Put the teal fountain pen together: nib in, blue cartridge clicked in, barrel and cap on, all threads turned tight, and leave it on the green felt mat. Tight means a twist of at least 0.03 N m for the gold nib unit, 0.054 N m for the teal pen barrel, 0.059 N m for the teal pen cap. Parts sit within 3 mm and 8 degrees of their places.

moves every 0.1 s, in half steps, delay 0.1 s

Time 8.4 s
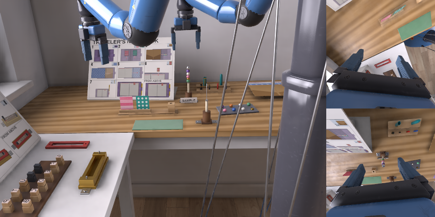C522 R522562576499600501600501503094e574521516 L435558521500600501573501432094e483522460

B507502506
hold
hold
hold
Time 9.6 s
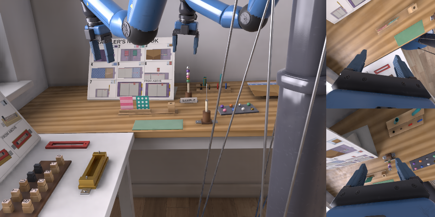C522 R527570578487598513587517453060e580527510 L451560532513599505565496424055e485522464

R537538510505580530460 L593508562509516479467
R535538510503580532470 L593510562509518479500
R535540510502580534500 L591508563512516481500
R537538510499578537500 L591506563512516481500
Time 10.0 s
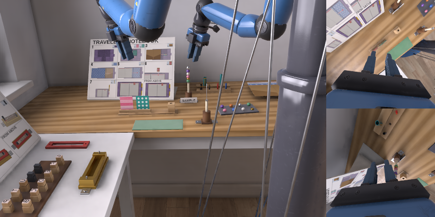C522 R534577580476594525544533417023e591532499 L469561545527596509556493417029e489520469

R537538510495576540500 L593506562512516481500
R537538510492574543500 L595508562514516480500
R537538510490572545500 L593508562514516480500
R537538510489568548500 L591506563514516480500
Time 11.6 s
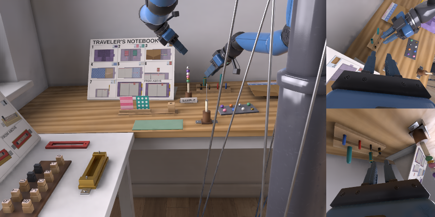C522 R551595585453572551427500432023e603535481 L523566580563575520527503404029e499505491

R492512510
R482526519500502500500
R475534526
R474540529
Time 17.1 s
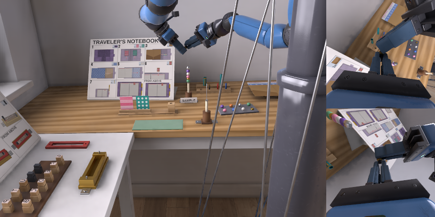C522 R526559583429545554437425480009e604535480 L523566580563575520526503404010e499505491

hold
hold
hold
hold
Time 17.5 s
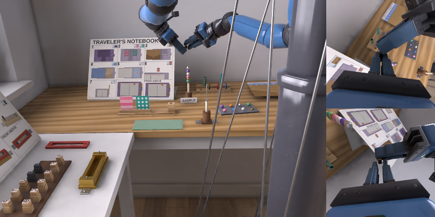C522 R526559583429546554436425480020e604535480 L522566580563575520527503404010e499505491

hold
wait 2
R513488503
R527482508501498496496
R533494511504490483500
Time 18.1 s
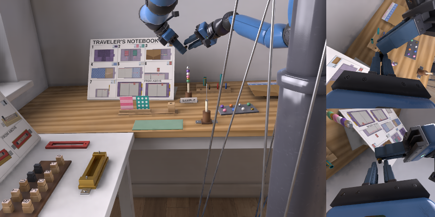C522 R529557583430547553435426479020e604535480 L522566580563575520527503404010e499505491

R531510511509484469500 L502500500502504501500
R529530512511478458500 L500500500518522506500
R526546512511472450500 L500498500538544512500
R523552511510466446500 L500498500553562516500
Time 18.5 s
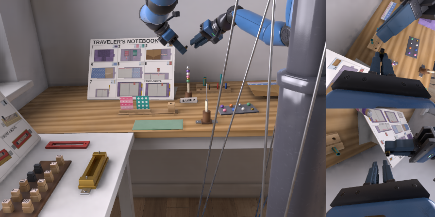C522 R535563586438563546422451462016e602535485 L523565580563575520509519402010e499505491

R525552511508464447500 L500500500560572521500
R525550511506462449500 L500500498563576522500
R525548509503458452500 L501500498564578520500
R527548508502456454500 L502500500564576520500
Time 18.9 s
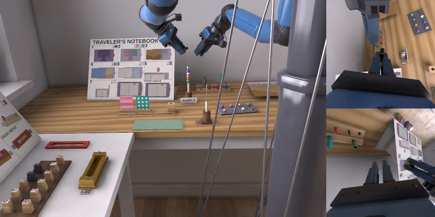C522 R540573588452581535423480440016e598534495 L523566580563575520459554427010e499505491

R527550510500456455500 L500498500565576522500
R527548508496454456500 L500500498563576522500
R527546508492452459500 L500500498562578520500
R527546510491450461500 L502500500564578520500
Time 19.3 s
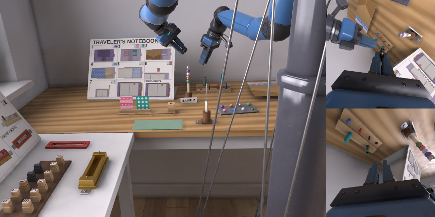C522 R547586590475595517451503413016e593530506 L523566580563575519423564504010e499505491

R525544509489450463500 L502498500565576522500
R524540507486454468500 L500498500565576522500
R522534507488458474500 L500500498564576520500
R515522505492472483500 L500500500562576520500
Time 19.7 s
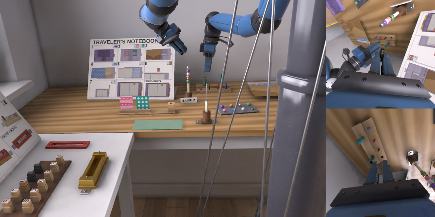C522 R552595592495600503486502401016e587525518 L523566580563575520439533572010e499505491

R506510501496488491500 L502500500560572519500
R502504500499496496500 L502498500544552514500
R502500500500498498500 L500498498525530509500
L500498498511514504500
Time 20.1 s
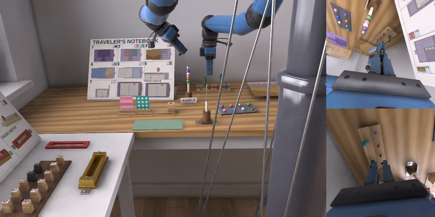C522 R553597592500600500492500400016e586523521 L523566580563575519472499596010e500505491

R500500500
hold
hold
hold
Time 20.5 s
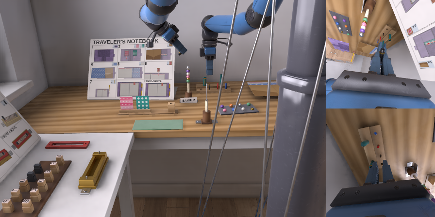C522 R553597593500600500492500400016e586523521 L523566580563575519474497596010e499505491

R500518500
R502540500
R502552500
R500554500
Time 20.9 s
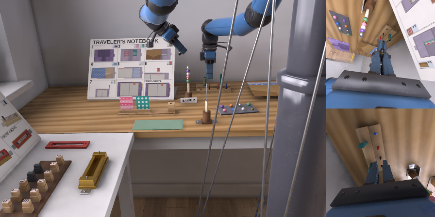C522 R554605592500600500492500400016e585522523 L523565580563575519473497596010e499505491

R500546500
R500532500
R500518500
R500508500
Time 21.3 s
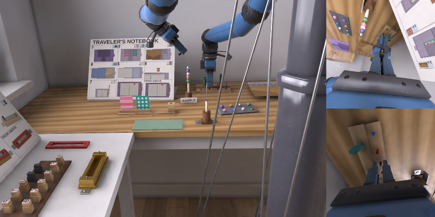C522 R553613593500600500492500400016e583520527 L523566580563575519473497596010e499505491

R500502500
hold
hold
R500500500500500500484
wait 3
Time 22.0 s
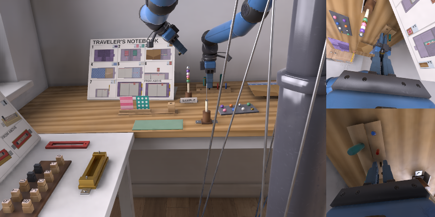C522 R553613593500600500492500400014e583519527 L523566580563575519473497596010e499505491

hold
hold
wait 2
R500488500500496500500
R500472498500488500500
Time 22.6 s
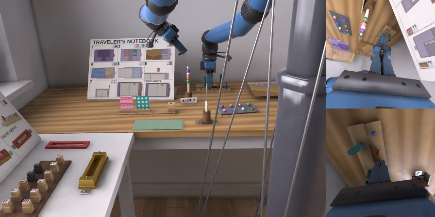C522 R553613593500600500492500400005e583520526 L523566580563575519473497596010e499505491

R497452497500470502500
R493436496500452508500
R484424492498440519500
R474420486499434531500
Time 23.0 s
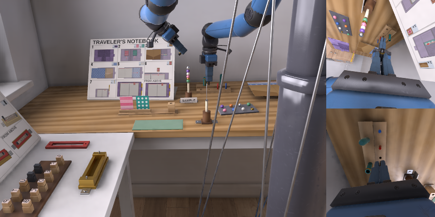C522 R551599592492600499526501403005e587524520 L523566580563575519474497596010e499505491

R467418481501434539500
R465418482502436545500
R461416483507436548500
R460416481513438548500
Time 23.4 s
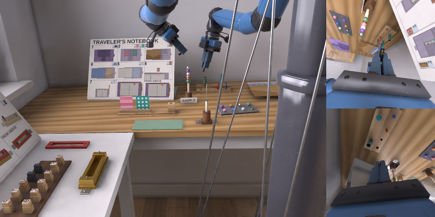C522 R544580588463593492566520428005e591526517 L523565580563575519474497596010e499505491

R462414480518442549500
R464414480522444550500
R465418482528446549500
R463428482532448548500
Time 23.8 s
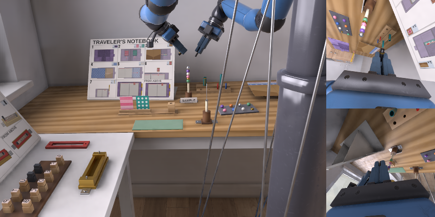C522 R536562583437576485576556467005e594527516 L523565580563575519474497596010e499505491

R464458486534452539500
R469486489535458527500
R478500493526472514500
R489504496514486507500
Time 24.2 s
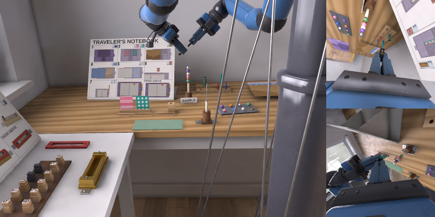C522 R529556581427566481567574503005e594527516 L523566580563575519473497596010e499505491

R496502499507494503500
hold
hold
hold
